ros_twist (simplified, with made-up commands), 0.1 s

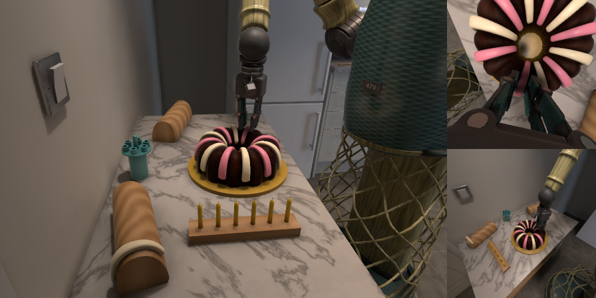R 526 -161 121, 1 -1 -100, 62 -79 1, 23. Base. Camera 1012 528 462, -45 -77 -46, -87 49 2

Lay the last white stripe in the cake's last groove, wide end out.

twist: {linear: {x: 0.019, y: 0.020, z: 0.170}, angular: {x: 0.00, y: 0.01, z: 0.17}}
gripper: {position: 0.026}
cmd_vel: {linear: {x: 0.000, y: 0.000}, angular: {z: 0.00}}
